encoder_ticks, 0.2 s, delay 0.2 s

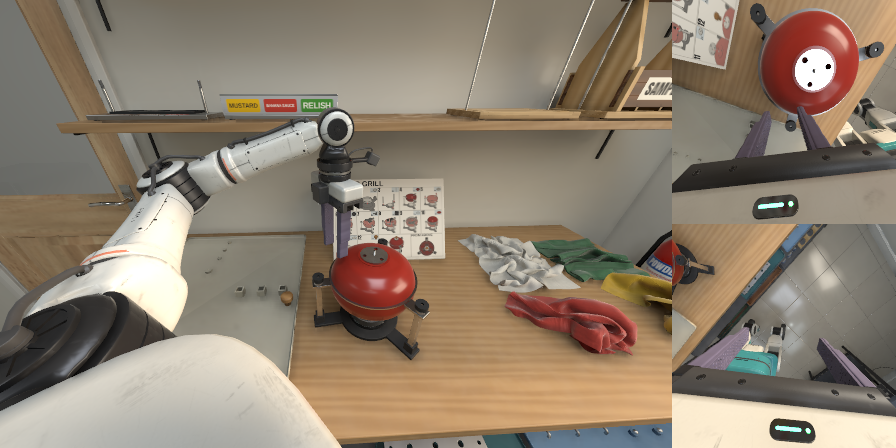R joints 153 36 -112 100 -39 100 -120, 336 -161 1258, 0 0 -100, 0 -100 0, 128. L joints 102 74 -82 104 98 -108 24, 406 403 1080, 0 0 -100, -13 -99 0, 49. Torso joints 393. Base. Head 50 30. Camera 128 69 1388, 56 66 -50, 77 -64 0
3785,2454,779,3190,1606,3189,677,128,3211,2890,1112,3228,3164,821,2316,49,393,0,0,2048,2617,2388

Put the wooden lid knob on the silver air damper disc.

3785,2454,779,3190,1605,3189,677,128,3167,3071,1105,3297,3130,860,2487,49,393,0,0,2048,2617,2388
